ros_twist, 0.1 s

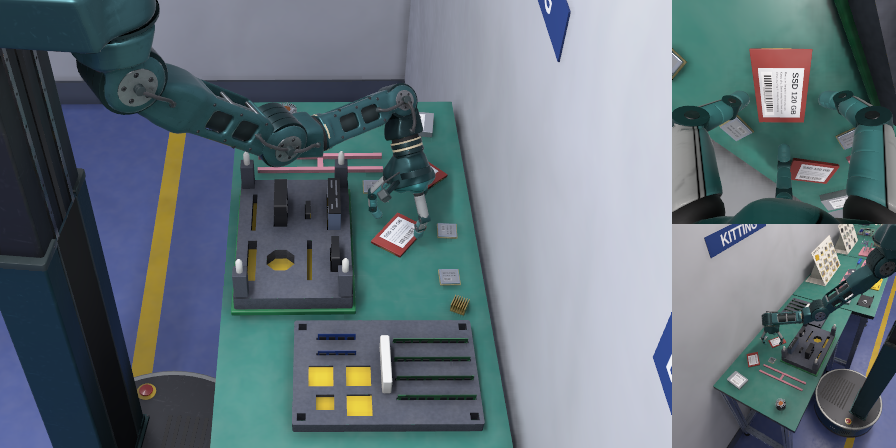R 514 256 40, 0 0 -100, -51 86 0, 91, tips 0 -54 152, 46 27 152, -46 27 153. Base. Camera 478 -1078 1351, -5 70 -71, 100 9 1

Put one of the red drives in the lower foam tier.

twist: {linear: {x: 0.004, y: -0.008, z: -0.024}, angular: {x: 0.00, y: 0.00, z: 0.00}}
gripper: {position: 0.092}
thumb: {thumb_x: 0.000, thumb_y: 0.000, thumb_z: 0.000}
index: {index_x: 0.000, index_y: 0.000, index_z: 0.000}
middle: {middle_x: 0.000, middle_y: 0.000, middle_z: 0.000}
cmd_vel: {linear: {x: 0.000, y: 0.000}, angular: {z: 0.00}}
